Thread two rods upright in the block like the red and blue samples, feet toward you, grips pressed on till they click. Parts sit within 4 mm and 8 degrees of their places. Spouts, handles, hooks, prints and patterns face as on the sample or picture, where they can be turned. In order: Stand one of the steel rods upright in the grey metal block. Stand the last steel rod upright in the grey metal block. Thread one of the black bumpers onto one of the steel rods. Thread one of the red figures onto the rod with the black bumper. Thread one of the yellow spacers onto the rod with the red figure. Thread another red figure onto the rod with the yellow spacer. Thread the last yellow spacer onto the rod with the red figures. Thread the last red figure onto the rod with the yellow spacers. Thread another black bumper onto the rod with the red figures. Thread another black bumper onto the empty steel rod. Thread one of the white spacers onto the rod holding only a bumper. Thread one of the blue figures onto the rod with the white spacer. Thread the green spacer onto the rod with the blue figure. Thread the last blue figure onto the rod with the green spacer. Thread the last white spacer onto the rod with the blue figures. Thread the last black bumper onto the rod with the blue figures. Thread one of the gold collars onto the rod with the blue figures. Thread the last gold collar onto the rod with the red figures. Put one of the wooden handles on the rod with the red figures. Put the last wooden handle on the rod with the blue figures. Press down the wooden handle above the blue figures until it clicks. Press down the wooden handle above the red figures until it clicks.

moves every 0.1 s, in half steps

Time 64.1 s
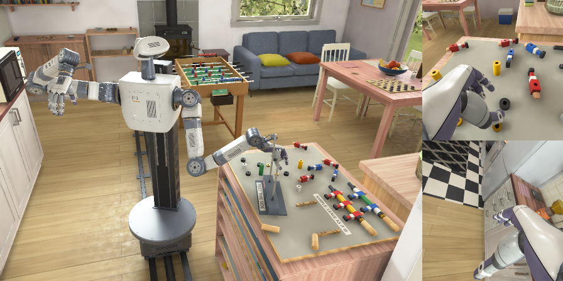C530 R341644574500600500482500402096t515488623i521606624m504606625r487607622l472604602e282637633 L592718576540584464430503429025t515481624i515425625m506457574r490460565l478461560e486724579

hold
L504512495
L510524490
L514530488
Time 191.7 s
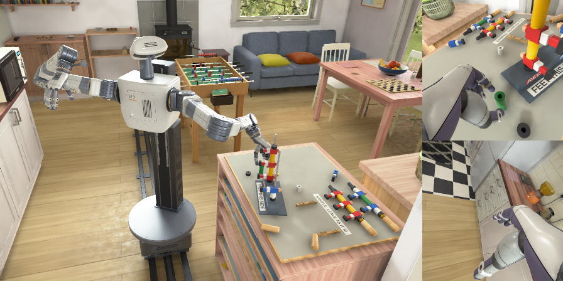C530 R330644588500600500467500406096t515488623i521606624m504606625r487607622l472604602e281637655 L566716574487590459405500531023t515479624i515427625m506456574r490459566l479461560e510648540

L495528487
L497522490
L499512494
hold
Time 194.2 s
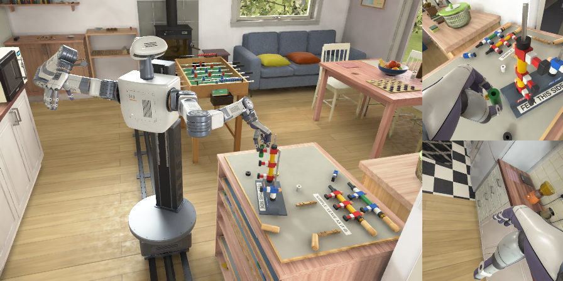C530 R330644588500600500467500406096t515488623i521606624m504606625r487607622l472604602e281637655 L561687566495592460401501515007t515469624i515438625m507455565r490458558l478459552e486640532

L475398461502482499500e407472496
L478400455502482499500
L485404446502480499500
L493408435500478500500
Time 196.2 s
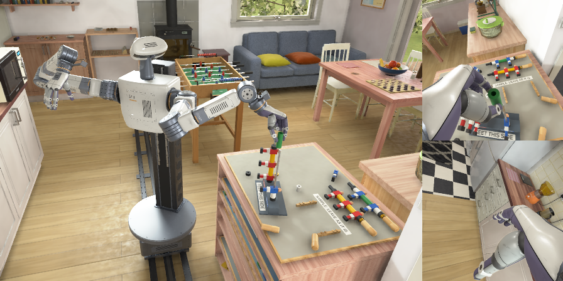C530 R330644588500600500467500406096t515488623i521606624m504606625r487607622l472604602e281637655 L567646514517590460408501461007t515469624i515438625m507455564r490458558l478459552e464643531

L505510488
L501516497498496501500
L500524500498494501500
L500534500500494500500
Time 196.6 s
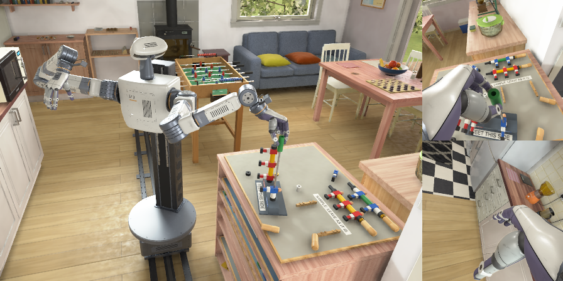C530 R330644588500600500467500406096t515488623i521606624m504606625r487607622l472604602e281637655 L568649513518590460409500459007t515469624i515438625m507455565r490458558l478459552e464646531

L499554498500490500500
L499574498500486500500
L497590499500482500500
L497598499500480500500
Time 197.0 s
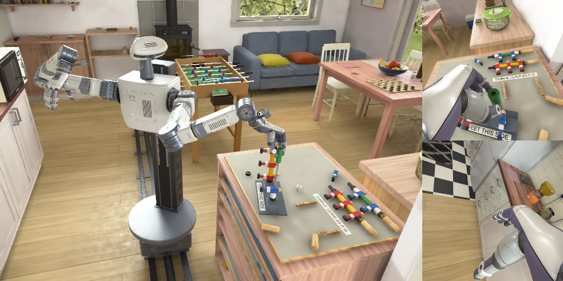C530 R330644588500600500467500406096t515488623i521606624m504606625r487607622l472604602e281637655 L568664513522590462413500451007t515469624i515438625m507455565r490458558l478459552e461657531

L499600498500480500500
L500598500500480500500e484560512
L497590499500482500500
L497576499501484502500
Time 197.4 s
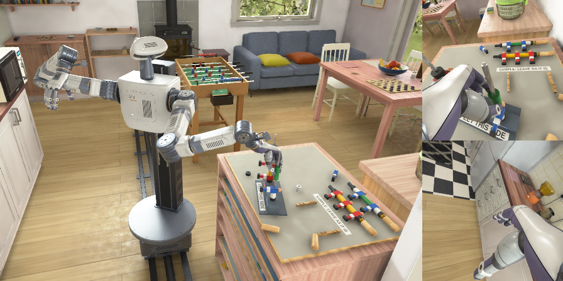C530 R330644588500600500467500406096t515488623i521606624m504606625r487607622l472604602e281637655 L568683513527590465420500440007t515469624i515438625m507455565r490458558l478459552e458671533

L500552500501488502500
L500534500t500495499i501505499
L500514500500498500500t500498500i500502500
L498504501t500501500i500499500
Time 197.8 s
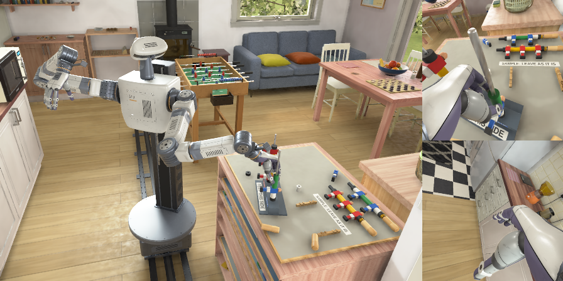C530 R330644588500600500467500406096t515488623i521606624m504606625r487607622l472604602e281637655 L568693513529590467425500434008t515470625i515438626m507455564r490458558l478459552e458676535

Lt500503500i499497500
Lt500505500i500495500
Lt500508500i500491500m500500502r500500502l500501503
Lt500506500i500493500m500503505
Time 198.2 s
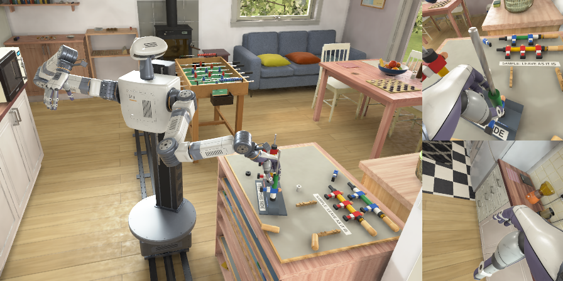C530 R330644588500600500467500406096t515488623i521606624m504606625r487607622l472604602e281637655 L568693513529590467425500434016t515475625i515432626m507455565r490458558l478459553e458676535

Lm499500506r500502506
Li500499500m499500506r500501505l500500502
Lm500500502r500501505
Lm500500502r500500502l500500502
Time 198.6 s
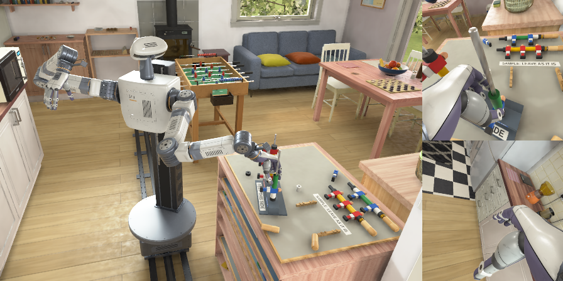C530 R330644588500600500467500406096t515488623i521606624m504606625r487607622l472604602e281637655 L568693513529590467425500434021t515478625i515428626m506456572r490460564l478460556e458676535

Lm500500502r500500502
Ll500500502
Lm500500502
Ll501501502
L498498501
L492484509502502499500
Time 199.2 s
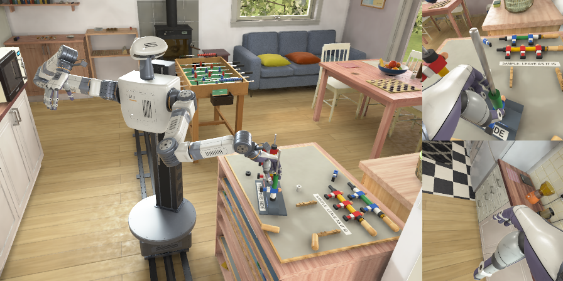C530 R330644588500600500467500406096t515488623i521606624m504606625r487607622l472604602e281637655 L567693513529590467424500434021t515478625i515428626m506457574r490460566l479461559e458676535

L485464518502504499500
L481436520500508500500
L485416518500512500500
L489402518500520500500
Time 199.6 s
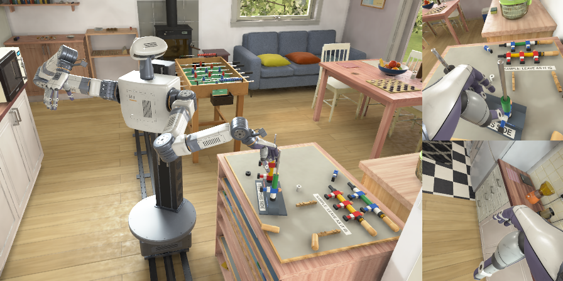C530 R330644588500600500467500406096t515488623i521606624m504606625r487607622l472604602e281637655 L564678517526590465420501440021t515478625i515428626m506457574r490460566l479461559e456670533

L495400515501526502500
L500414512502530503500e510424490
L506428510503532505500e516420491
L512448505503534505500e525430495
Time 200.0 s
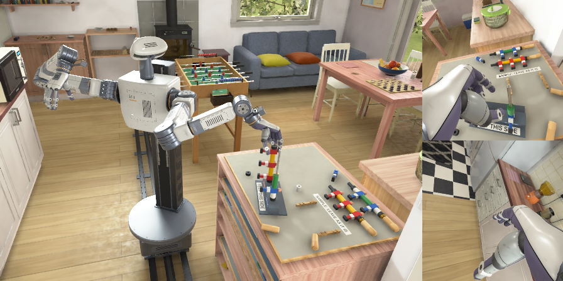C530 R330644588500600500467500406096t515488623i521606624m504606625r487607622l472604602e281637655 L564661519515591462408499460021t515478625i515428626m506457574r490460566l479461559e458654531

L514462501503536505500
L515478498504534507500
L517490497503530505500
L514496496504522502500
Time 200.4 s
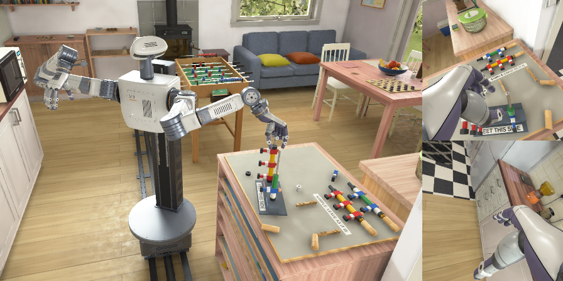C530 R330644588500600500467500406096t515488623i521606624m504606625r487607622l472604602e281637655 L567656519503593462402496482021t515478625i515428626m506457574r490460566l479461559e464643531

L510500497503516501500
L505500497501508502500
hold
hold
hold
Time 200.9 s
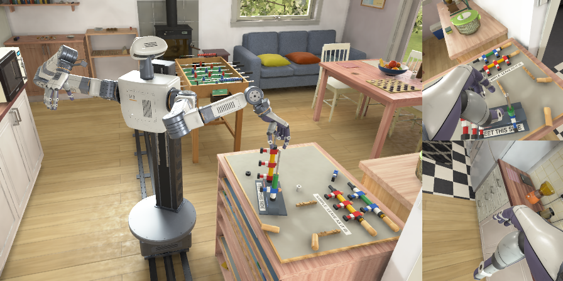C530 R330644588500600500467500406096t515488623i521606624m504606625r487607622l472604602e281637655 L567656519500593463401495487021t515478625i515428626m506457574r490460566l479461560e467641531

B501501504
B503502515
B505503530
B508505544
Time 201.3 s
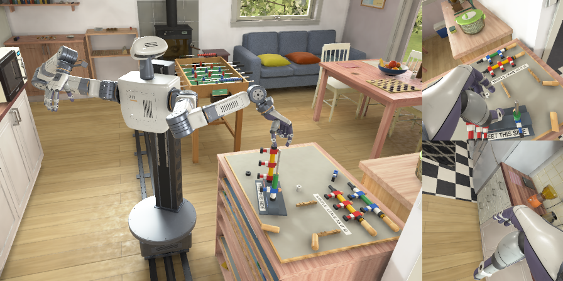C530 R333644583500600500471500404096t515488623i521606624m504606625r487607622l472604602e281637648 L573656524502593463402495483021t515478625i515428626m506457574r490460566l479461560e473641532

L503504498 B511507555
B513508564
B514507568
B515506570
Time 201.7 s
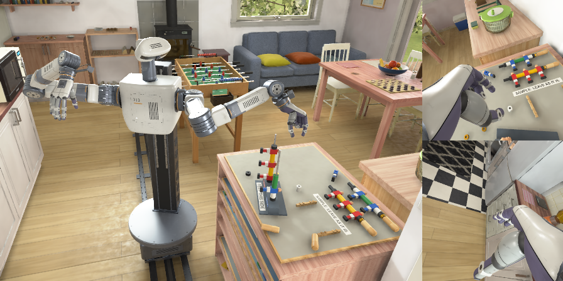C530 R349644560500600500490500401096t515488623i521606624m504606625r487607622l472604602e285637615 L596657549509593464407495464021t515478625i515428626m506457574r490460566l479461559e496641537

B514505565
B513504559
B511503550
B507502536
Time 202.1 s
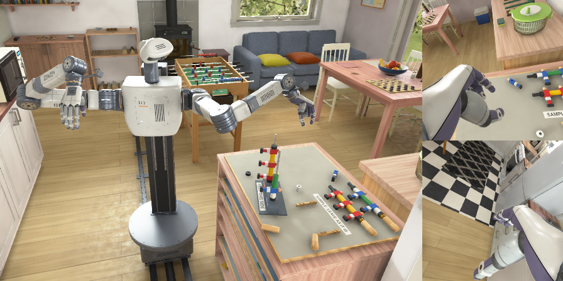C530 R367644542500600500508500400096t515488623i521606624m504606625r487607622l472604602e294637584 L612657575515593466415495448021t515478625i515428626m506457574r490460566l479461560e515641546

B504501520
hold
hold
hold
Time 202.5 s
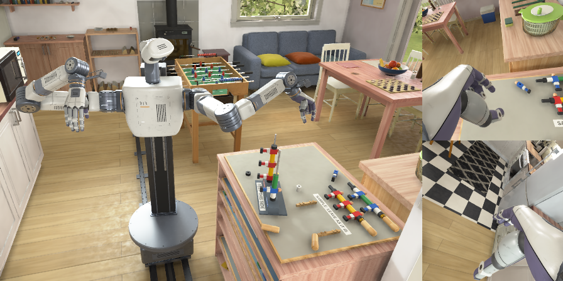C530 R370644539500600500512500401096t515488623i521606624m504606625r487607622l472604602e297637578 L614656581516593467417495445021t515478625i515428626m506457574r490460566l479461559e519641548

hold
hold
L509504499501508502500
L517506502501518502500
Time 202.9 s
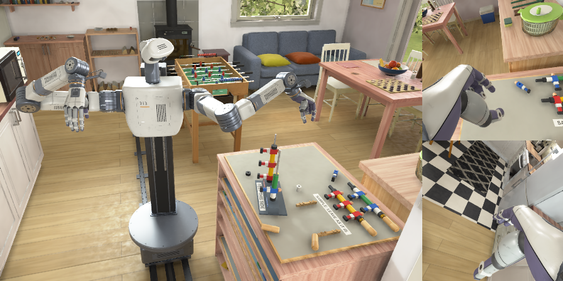C530 R371644539500600500511500401096t515488623i521606624m504606625r487607622l472604602e297637578 L615657581515593467415495447021t515478625i515428626m506457574r490460566l479461559e519640548

L531514501501528502500
L542524501500536500500
L553536500501540497500
L559544498500540496500
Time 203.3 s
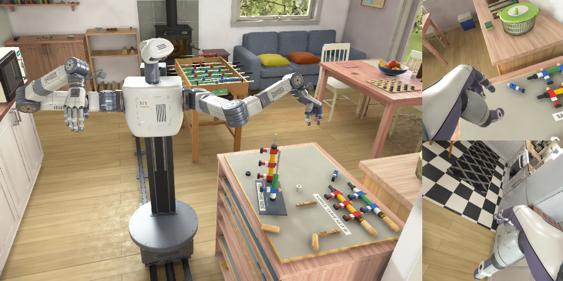C530 R370644539500600500512500401096t515488623i521606624m504606625r487607622l472604602e297637578 L623662581506593465405495469021t515478625i515428626m506457574r490460566l479461560e528638553

L564552495500540496500
L569558495499540494500
L573566495495538491500
L577574493494538490500
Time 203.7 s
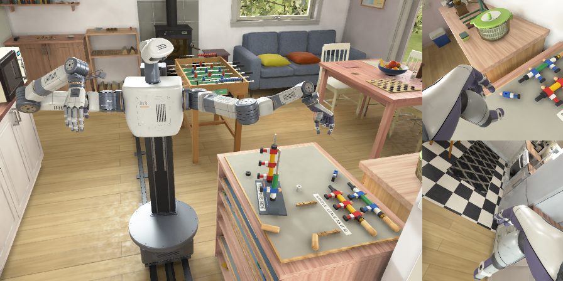C530 R370644539500600500512500401096t515488623i521606624m504606625r487607622l472604602e297637578 L637674580499593463400498498021t515478625i515428626m506457574r490460566l479461560e542640563

L578580492494538490500
L577586493492538491500
L569594492493536492500e567542588
L559600491493536492500e563546597
